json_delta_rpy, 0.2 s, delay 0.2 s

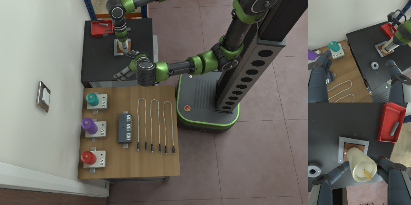R 570 58 968, 13 -28 -95, 40 -86 31, 44, tips 0 -31 145, 12 30 146, -12 31 146. L 503 259 1072, 64 -22 -74, -33 -95 0, 126, tips 0 75 145, 12 -74 147, -12 -74 146. Base. Camera 275 819 2139, 6 -35 -94, -99 -14 -2

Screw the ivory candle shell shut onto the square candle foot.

{"right": {"position": {"x": 1.1, "y": 0.6, "z": -0.2}, "rotation": {"roll": 0.2, "pitch": -0.3, "yaw": -13.4}, "grip": 0.23}}
